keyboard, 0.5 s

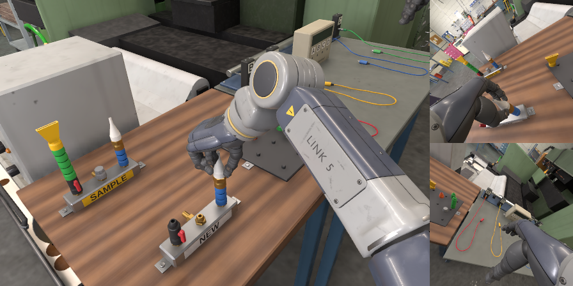R 469 210 690, 0 100 0, -56 0 83, 96, tips 15 -12 123, 21 106 124, 4 106 125, -13 107 122, -28 104 102. L -13 364 412, 0 100 5, 86 2 -50, 14, tips 15 -30 124, 24 -58 125, 6 -59 124, -10 -43 56, -22 -41 51. Base. Camera 1369, -3 60 80, 100 5 0

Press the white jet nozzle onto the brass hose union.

L> r5 x13 thumb -3 26 9 index 3 -15 5 middle 0 -11 5
